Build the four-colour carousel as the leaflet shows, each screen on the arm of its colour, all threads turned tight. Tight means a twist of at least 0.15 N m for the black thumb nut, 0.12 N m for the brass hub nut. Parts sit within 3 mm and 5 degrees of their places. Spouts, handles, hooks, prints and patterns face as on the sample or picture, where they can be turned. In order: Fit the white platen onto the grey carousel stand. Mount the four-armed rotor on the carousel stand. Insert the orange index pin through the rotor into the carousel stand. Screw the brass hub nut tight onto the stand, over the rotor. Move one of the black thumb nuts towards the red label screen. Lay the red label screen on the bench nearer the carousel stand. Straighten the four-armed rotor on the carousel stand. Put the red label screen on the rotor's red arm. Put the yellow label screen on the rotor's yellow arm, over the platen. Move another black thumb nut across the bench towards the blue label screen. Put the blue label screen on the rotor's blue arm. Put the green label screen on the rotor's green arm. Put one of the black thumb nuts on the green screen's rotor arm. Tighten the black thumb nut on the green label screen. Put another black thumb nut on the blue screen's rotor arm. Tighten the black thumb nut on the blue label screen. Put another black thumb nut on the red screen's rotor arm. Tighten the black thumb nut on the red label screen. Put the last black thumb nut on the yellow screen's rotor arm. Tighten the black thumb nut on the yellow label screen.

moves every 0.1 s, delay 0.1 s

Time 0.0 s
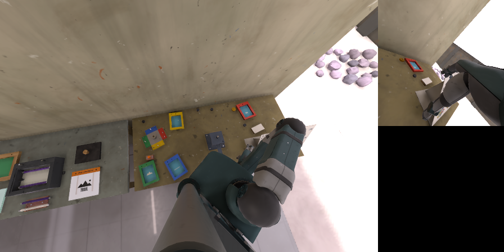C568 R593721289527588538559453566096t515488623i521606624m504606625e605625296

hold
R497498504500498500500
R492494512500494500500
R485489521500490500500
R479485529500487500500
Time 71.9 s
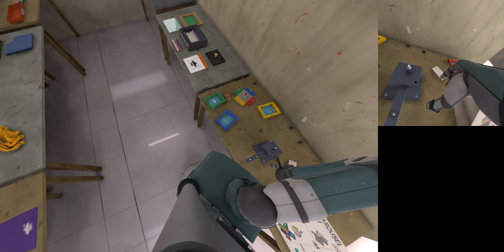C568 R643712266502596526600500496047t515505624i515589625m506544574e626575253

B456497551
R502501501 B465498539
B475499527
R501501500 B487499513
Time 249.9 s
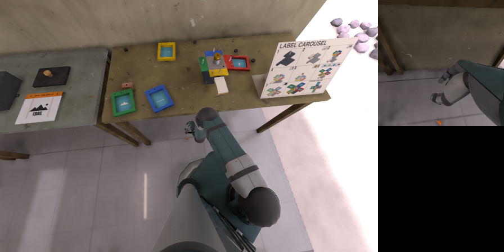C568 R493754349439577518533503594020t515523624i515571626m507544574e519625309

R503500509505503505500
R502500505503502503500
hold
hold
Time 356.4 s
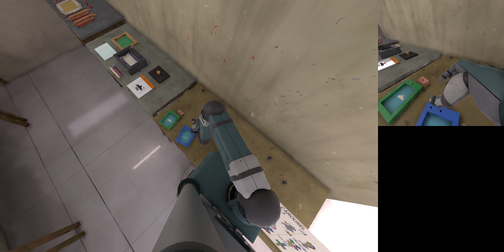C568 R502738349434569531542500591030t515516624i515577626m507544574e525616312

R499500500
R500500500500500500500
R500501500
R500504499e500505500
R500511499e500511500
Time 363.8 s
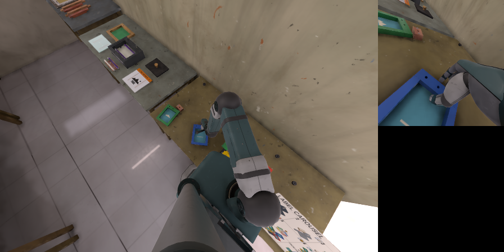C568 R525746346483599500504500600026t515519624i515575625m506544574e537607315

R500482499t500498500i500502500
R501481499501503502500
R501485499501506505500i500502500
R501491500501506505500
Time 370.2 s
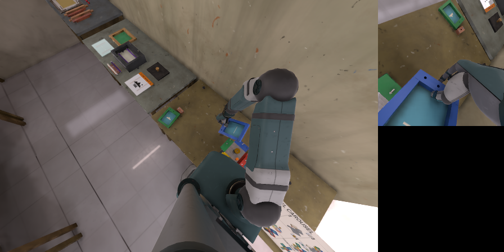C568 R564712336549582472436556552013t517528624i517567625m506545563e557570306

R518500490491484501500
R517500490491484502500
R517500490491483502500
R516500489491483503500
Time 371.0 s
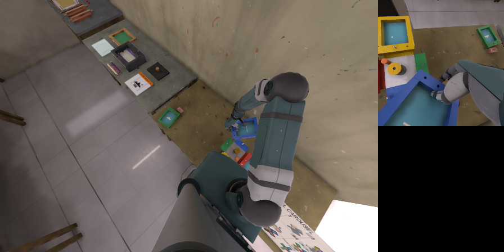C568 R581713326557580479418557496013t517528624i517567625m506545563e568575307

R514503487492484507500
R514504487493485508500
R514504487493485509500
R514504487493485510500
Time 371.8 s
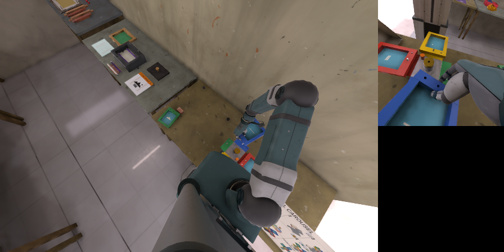C568 R593716315542589484418530451013t517528624i517567625m506545563e580581306

R512503486496488513500
R512503487497489513500
R510503488497491512500
R508503491498493510500
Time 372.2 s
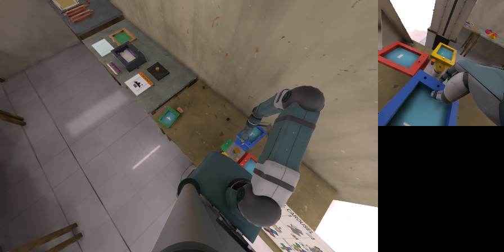C568 R598718309526595485424510436013t517528624i517567625m506545563e588586304

R504507495499496506500
R502510498500498503500
R500507499
hold
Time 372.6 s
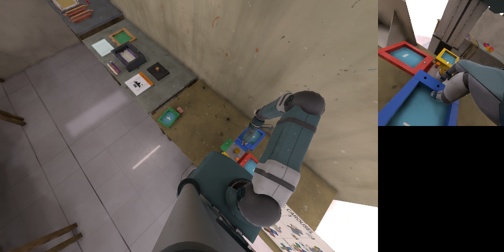C568 R601721306516597484428501430013t517528624i517567625m506545563e592590304

hold
hold
R497503502500500498500
R495506503
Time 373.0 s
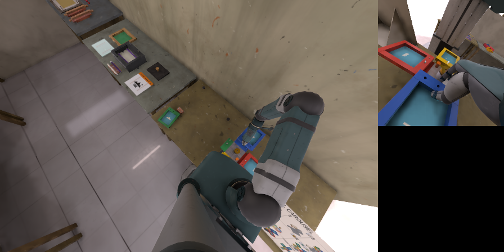C568 R600722306517597484428501430013t517528624i517567625m506545563e591591304

R496505503
hold
hold
hold
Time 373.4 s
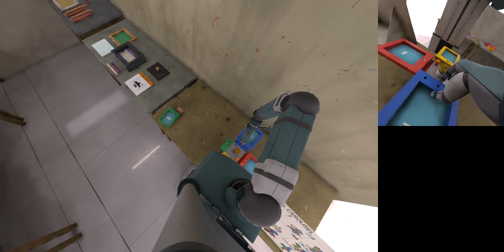C568 R599723307518597484428502430013t517528624i517567625m506545563e591592305

R501501500
R500503500
R500505500
R500506500
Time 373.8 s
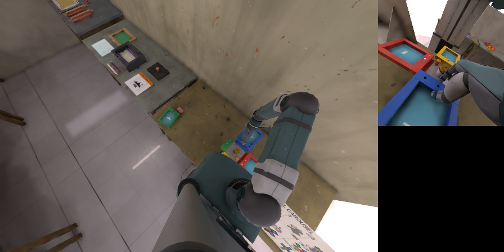C568 R599725307518597484428502430013t517528624i517567625m506545563e591593305

R501506501
R501506501
R500505500
R500505500
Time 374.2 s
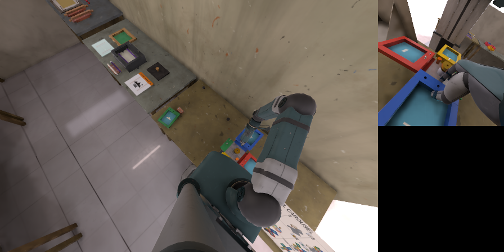C568 R600727307518597484428502430013t517528624i517567625m506545563e591595305

R500505500
R500505500
R500506500
R500506500
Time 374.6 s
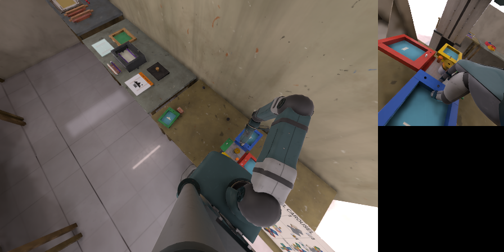C568 R600729307518597484428502430013t517528624i517567625m506545563e591598306

R500505500
R500505500
R499505500
R499504500
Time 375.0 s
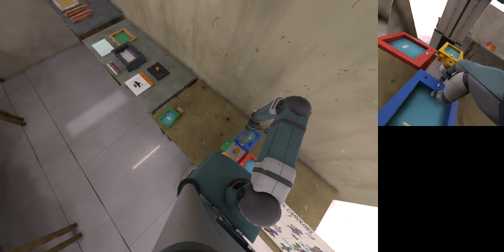C568 R600732307518597484428502430013t517528624i517567625m506545563e591600306

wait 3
Rt501518494i501482494
Rt500504499i500496499
Rt500498500i500502500
Rt500497500i501504500
Rt500493500i501506500m500500501
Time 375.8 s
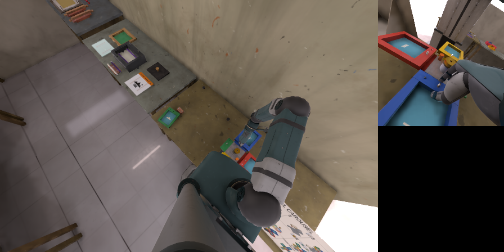C568 R599733307518597484428502430015t517526624i516568625m506545563e591601306

Rt499491500i499508500m500499505
Rt499494500i499505500m500498507
Ri498502500m500499507
Rt499500500i499499500m500500506
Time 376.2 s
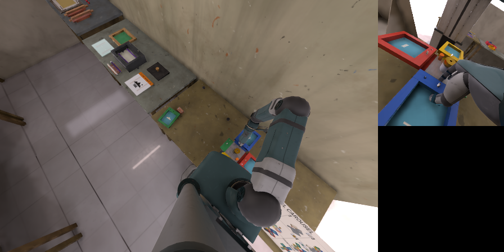C568 R599733307518597484428502430026t516518624i516576625m506543569e591601306

hold
Rm500500503
hold
Rm500500501
R500499500
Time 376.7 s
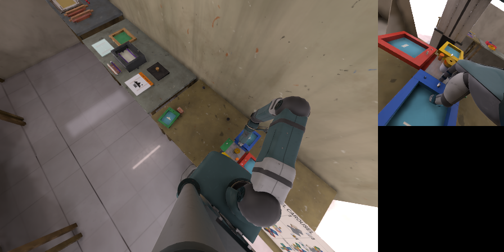C568 R599733307518597484428502430026t515518624i515575625m506543574e591601306

R500494500e500494500
R500485500e500486500
R501478500e500479500
R500475500e500476500
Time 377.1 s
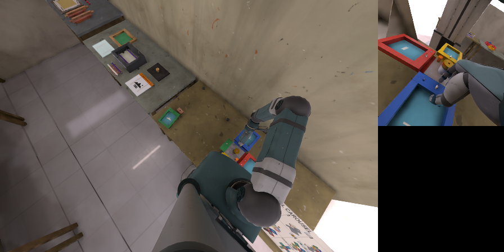C568 R599732307518597484428502430026t515518624i515575625m506543574e591601306

R500476500e500477500
R500479500e500480500
R500485499e500485501
hold
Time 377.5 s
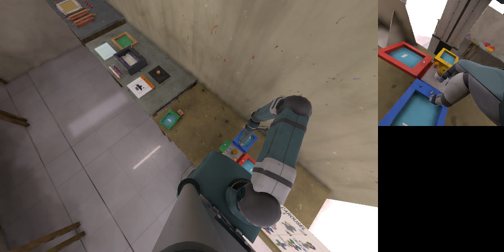C568 R599731307518597484428502430026t515518624i515575625m506543574e591600306

hold
hold
hold
hold
R495499505501501497500t500501500i500499500
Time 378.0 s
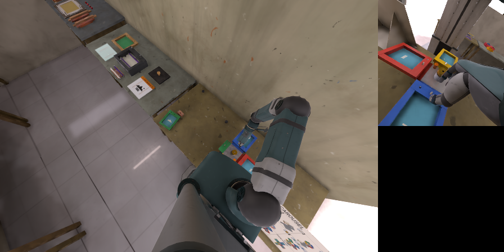C568 R599732307518597484428502430026t515518624i515575625m506543574e591600306

R488499511502502493500t500508499i500492499m500500499
R480499518504503489500t500504500i500497500m500501500
R475498522506504487500t501510498i501490498m500500499
R472497524509505486500t500499500i500501500m500500501
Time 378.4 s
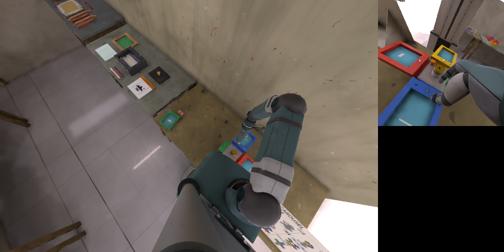C568 R595732312527595487427511432019t515523624i515570625m506543574e585598309

R470498525510507486500
R468498525511508487500
R466498524512508489500
R464497523513509490500
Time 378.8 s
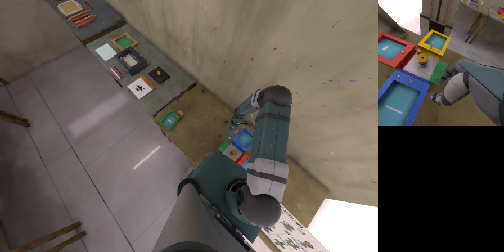C568 R582731323545589496426535443019t515523624i516570625m506543574e570593313

R463497521514510492500
R462498519514510494500
R460498518514511496500
R459497517515511497500
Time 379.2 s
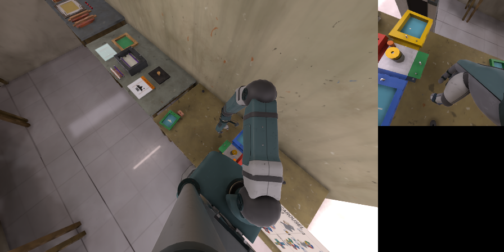C568 R565730333556583506424554463020t515522624i516571625m506543574e555588314

R457497515515512499500
R455498512514512501500
R454497510514511503500
R453497507514511505500
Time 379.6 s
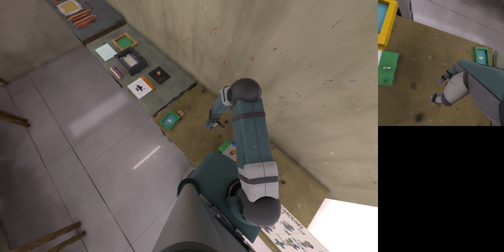C568 R546729340559580513421560489020t515522624i516571625m506543574e541585312

R451497505514512507500
R451497503513512508500
R451497501512511510500
R451497498511510511500
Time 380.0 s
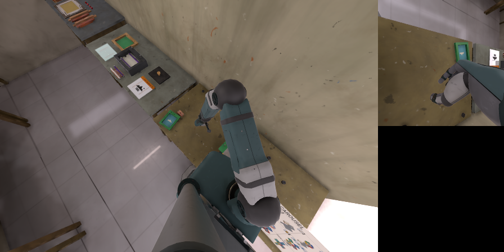C568 R526727343554582519416552515020t515522624i516571625m506543574e529583309

R450497496510510512500
R451497493509509513500
R452497491508509514500
R453497488507509515500
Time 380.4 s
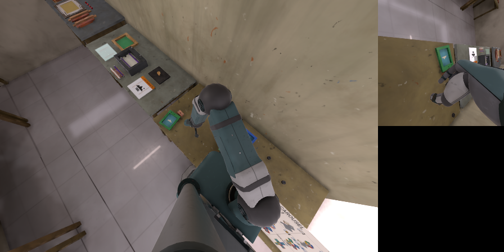C568 R505726342543587524412533534020t515522624i516571625m506543574e517583304

R454497487506508516500
R459498488504507515500
R466498489503505513500
R475499491502503510500
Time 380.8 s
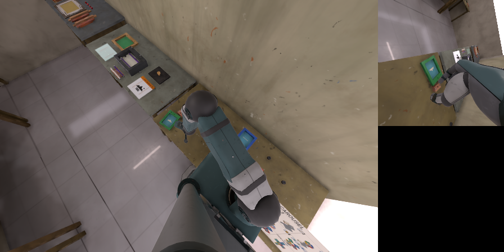C568 R486725337526593527412510547020t515522624i516571625m506543574e508585300

R483499494501502506500
R491499497500501503500
hold
hold
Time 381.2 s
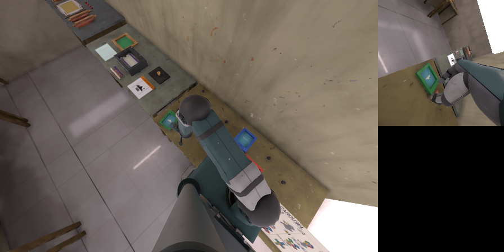C568 R477725335517594528414500550020t515522624i516571625m506543574e504586297

hold
B500500498
B498500493
B496500485
B494500477
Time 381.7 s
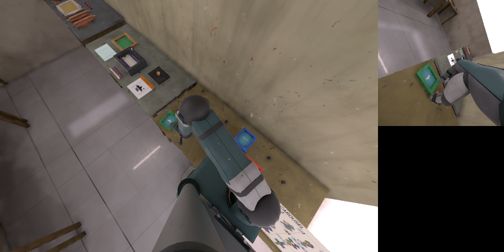C568 R477725335517594528414500550020t515522624i516571625m506543574e503586297

R501500500 B493500470
B491500462
B489500455
B487501448
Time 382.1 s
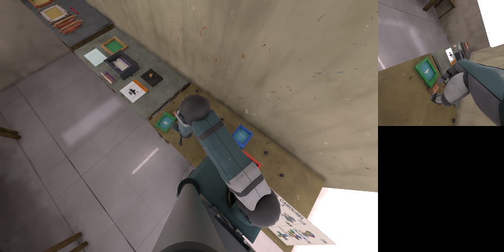C568 R477725335517594528414501550020t515522624i516571625m506543574e505586297

B485501443
R501500500 B484501438
B483501433
B482501427
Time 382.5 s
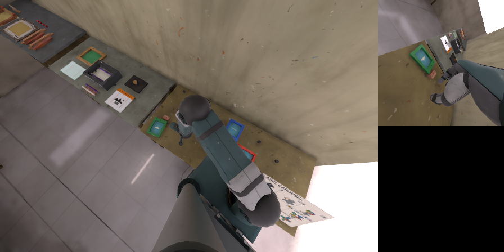C568 R477725335517594528414501550020t515522624i516571625m506543574e504586298

B481501424
B480501421
B479502419
B479502416
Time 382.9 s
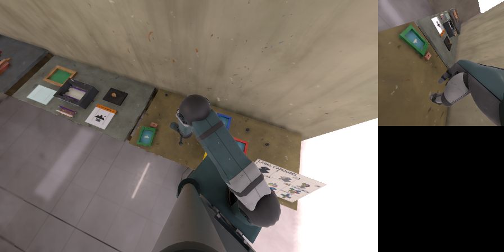C568 R478725335517594528414501550020t515522624i516571625m506543574e504586297

R501500500 B479502416
B479502416
B479502416
B479502417
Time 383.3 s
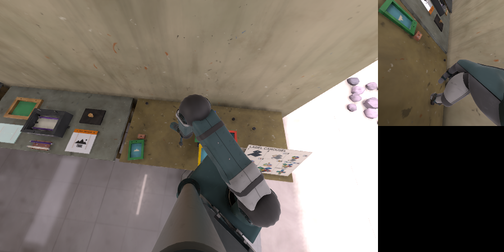C568 R478725335517594528414501550020t515522624i516571625m506543574e505586298

B479502420
B480502423
B481502426
B483502430
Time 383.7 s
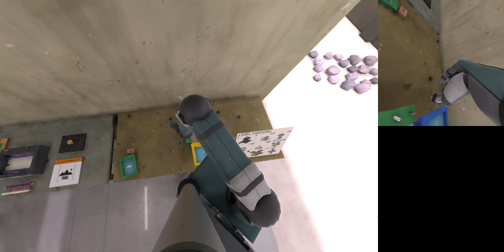C568 R478725335517594528414501550020t515522624i516571625m506543574e504586298

B484501435
B485501440
B486501445
B488501451
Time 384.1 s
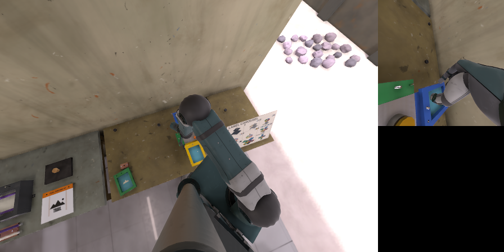C568 R478725335517594528414501550020t515522624i516571625m506543574e504586297

R500499500 B489501457
B491501465
B493501472
R499500500 B495501480
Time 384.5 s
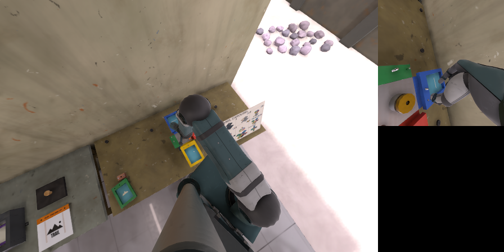C568 R478725335517594528414501550020t515522624i516571625m506543574e504586298

B497501487
R500500499
R500500499 B494501505
B485500518
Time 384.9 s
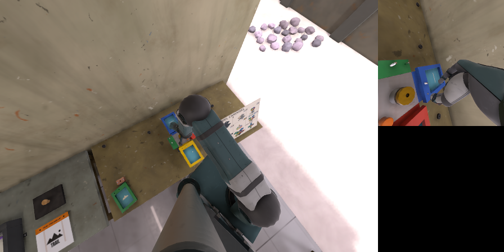C568 R477725335517594528414501550020t515522624i516571625m506543574e504586297

B473500534
R497499497501500500500 B463499548
B454498560
B447497569
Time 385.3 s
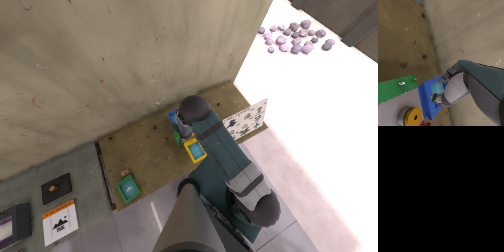C568 R477725334516594528413500550020t515522624i516571625m506543574e503586297

R500500499 B441496575
B437495580
B434494582
B434494580
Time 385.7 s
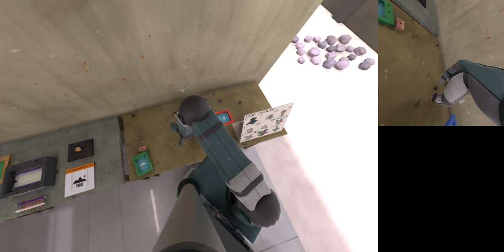C568 R477725334516594528413500550020t515522624i516571625m506543574e503587297

B437495575
B442495569
B448496562
B455496552
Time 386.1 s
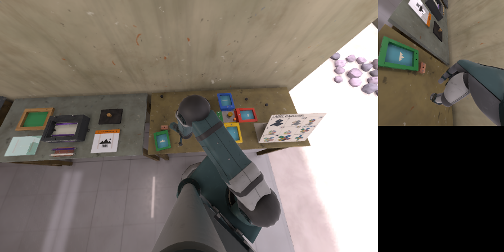C568 R477725335517594529413500550020t515522624i516571625m506543574e504587297

R501500500 B465497540
B475498527
R503500501 B486498512
R503500502 B497499506
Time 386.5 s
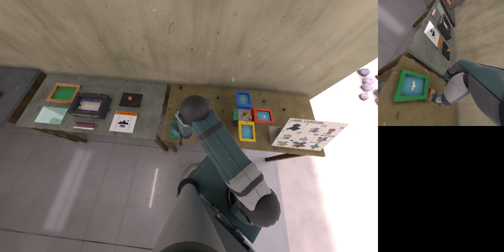C568 R478725335517594529413500550020t515522624i516571625m506543574e504587298

B510499510
B521499522
R500500500 B532500538
B542501551
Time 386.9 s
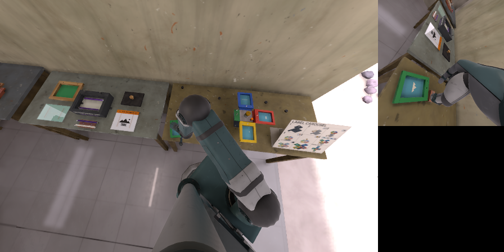C568 R478725335517594529414500550020t515522624i516571625m506543574e504587298

B551502560
B557503566
R500500501 B563504571
B566504574
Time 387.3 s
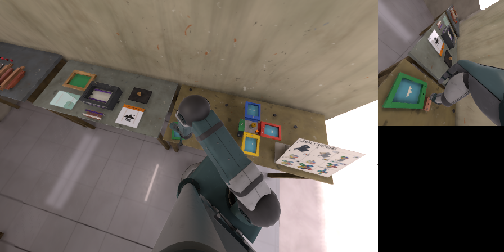C568 R477725335516594529413500550020t515522624i516571625m506543574e503587298

B567505574
B565505573
B562505568
B557504561
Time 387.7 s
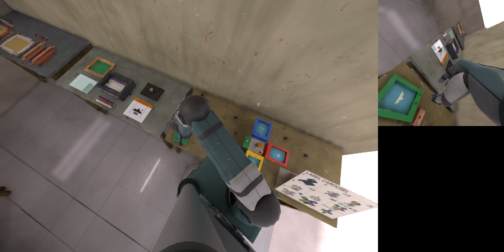C568 R477725334516594529413500550020t515522624i516571625m506543574e503586297

B551503553
B542503543
R500500499 B532502533
B520502519
